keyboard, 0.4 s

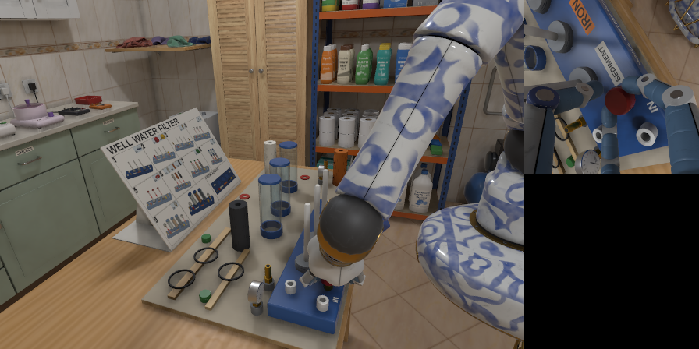R 107 423 490, 3 80 60, 0 60 -80, 26, tips 0 -18 144, 21 9 146, -20 9 146. Base. Camera 1308, -2 41 91, 100 4 0

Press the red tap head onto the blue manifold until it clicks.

> f2 z10 thumb 0 -9 2 index 10 6 4 middle -11 6 4
